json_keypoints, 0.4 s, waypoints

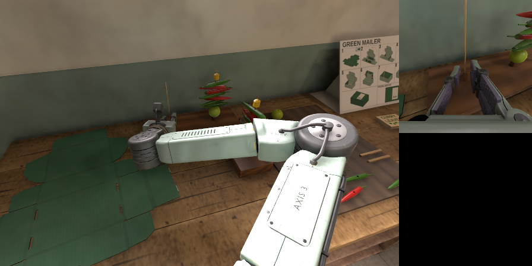R 767 199 950, 94 7 -34, 8 -100 1, 21. Base. Camera 240 12 1357, 75 11 -65, 15 -99 0
{"arm": {"points": [654.7, 189.7, 990.9, 765.4, 219.0, 949.5, 768.7, 178.1, 949.8]}, "base": [0.0, 0.0, 0.000]}

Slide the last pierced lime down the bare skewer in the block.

{"arm": {"points": [642.3, 138.6, 1065.3, 753.1, 167.7, 1023.9, 756.3, 126.9, 1024.2]}, "base": [0.1, -0.1, 0.000]}
